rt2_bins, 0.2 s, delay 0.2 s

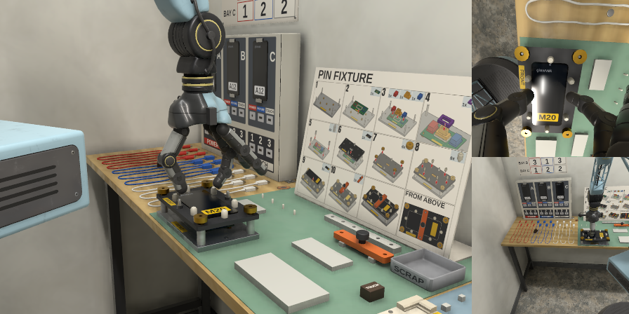R 583 38 89, 1 0 -100, 87 -50 1, 56, tips 0 -41 175, 30 124 157, 0 38 178, -30 124 157. Base. Camera -136 -481 350, 83 51 -23, 52 -85 0

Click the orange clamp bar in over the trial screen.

0 130 109 132 129 126 146 196 128 134 128 128 128 128 128 122 128 128 128 128 128 128 128
